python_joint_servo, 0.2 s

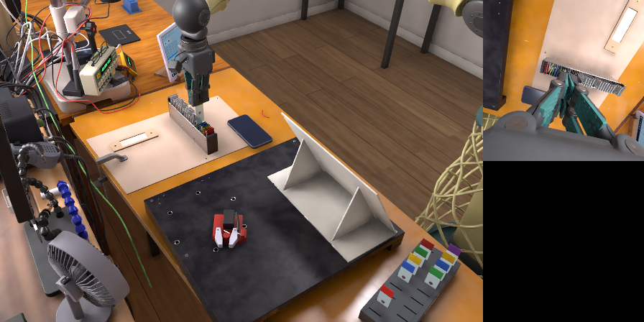R joints 151 76 17 98 -79 -75 16, 631 -657 158, 0 0 -100, -5 -100 0, 0. Torso joints 604. Base. Camera 1157 195 824, -46 -59 -67, -78 62 -1
arm.servo_j([2.628, 1.318, 0.291, 1.714, -1.380, -1.312, 0.271])
arm.gripper.move(0.000)
torso.move(0.604)
base.move(0.000, 0.000, 0.000)

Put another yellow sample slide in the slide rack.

arm.servo_j([2.620, 1.317, 0.289, 1.716, -1.382, -1.300, 0.274])
